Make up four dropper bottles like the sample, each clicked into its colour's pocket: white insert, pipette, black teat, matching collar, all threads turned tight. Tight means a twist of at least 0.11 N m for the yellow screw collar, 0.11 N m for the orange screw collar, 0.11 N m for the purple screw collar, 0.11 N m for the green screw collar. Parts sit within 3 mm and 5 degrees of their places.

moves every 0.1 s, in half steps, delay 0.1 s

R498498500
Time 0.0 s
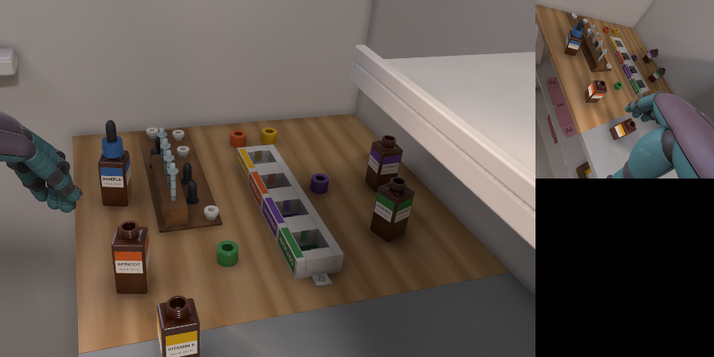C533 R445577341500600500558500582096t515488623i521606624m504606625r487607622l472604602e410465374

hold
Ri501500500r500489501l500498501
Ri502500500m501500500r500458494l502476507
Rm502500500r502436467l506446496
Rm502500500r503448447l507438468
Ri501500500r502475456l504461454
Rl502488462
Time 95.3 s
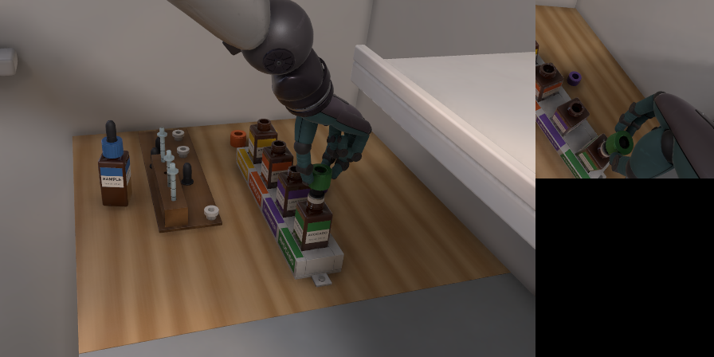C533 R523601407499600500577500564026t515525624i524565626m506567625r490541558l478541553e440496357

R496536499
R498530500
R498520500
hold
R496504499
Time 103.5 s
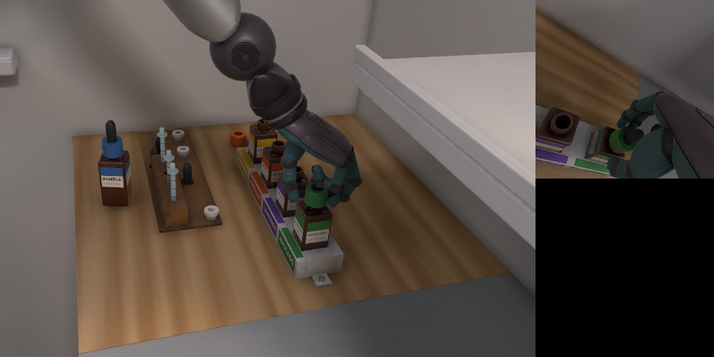C533 R522609407498600499599502514038t515520624i524573626m506573625r490541566l478539560e438491393

R505486497505410497500t500505500i500494500m500496500e525556307
R505486497505440497500e512544372
Rt500505500i500494500m500496500
Rt500504500i500494500m500496500
Rt500501500i500494500m500496500
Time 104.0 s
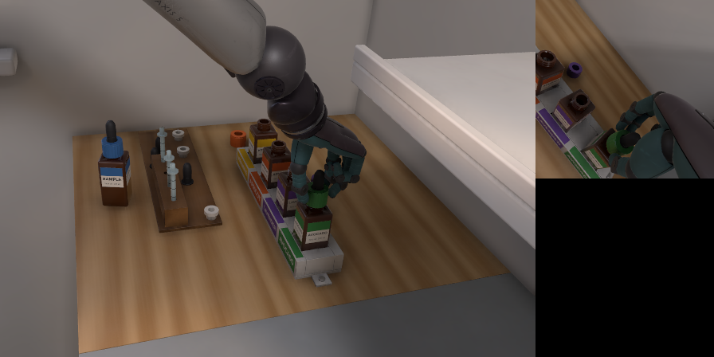C533 R523608407499600499579501561030t515524624i524568626m506570625r490541566l478539560e443498361

Rt500499500i500499500m500496501
Rm500495500
Rt500506499i500495499m500499500
Rt500512498i499492498m500498498r500500498l501500498
Rt500513497i499492498m500497498r500500497
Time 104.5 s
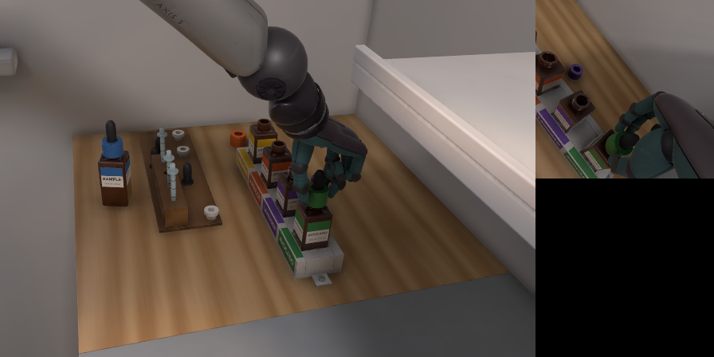C533 R523608407500600500579500562027t515524625i524565626m506566626r490541566l478539560e443499360

Ri499492498m500496498l501500497
R496496497r500500497l501500497
Rr500500497
Rt501512498m500495499l500500498
Rm499495498r499500497l500500498
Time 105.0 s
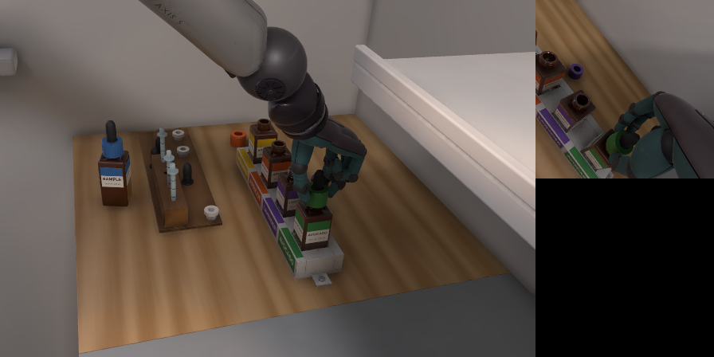C533 R523608407499600500579500562025t515525624i525565626m507566625r491541561l480539556e443499359

Ri498491497l500500498
Rt501512497r500501497l500501498
R498498498500502498500t501514496i498490497m500493497l500501498
R496498497500526500500t501515496r500501498l500501498
R496500497500556500500
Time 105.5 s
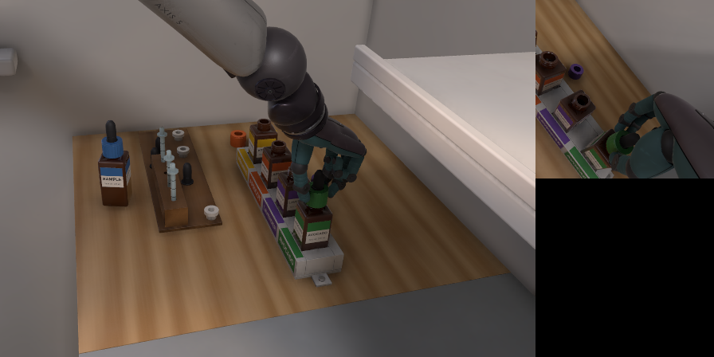C533 R523608407500600500579500561025t515526624i524565626m506566625r490541558l479540553e443499359

R496500499498580500500i498489497r499501499l500501499
R496500499498590500500
R496498497498592500500e459478722
R497498495498592500500
R497498495498596500500e446534726
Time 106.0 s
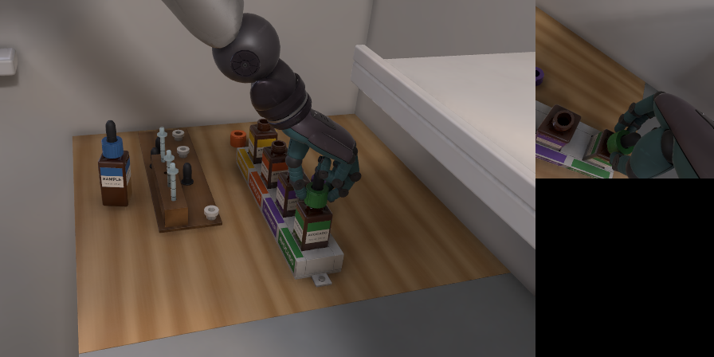C533 R523608407499600500599501513024t515526624i525565626m506566625r490542557l478541551e439491389

R497498495498604500500
R497498495498614498500
R496496497496626497500
R496496499496638497500
R496496499496646499500
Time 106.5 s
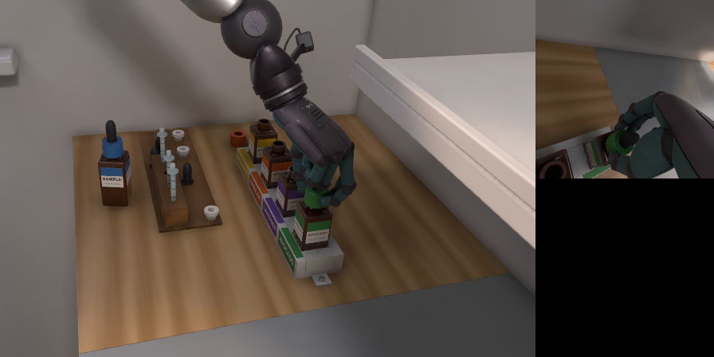C533 R523608407499600502581502441024t516526624i525565626m506566624r490542556l478541551e429503431

R496496499496648499500
R496498499496650499500
R496498499498644502500t500512497i498492498m500495499r500501499
R494498499498608502500t501505499i499497499m500498499
Rt501499500i500501500m500501500r500499500
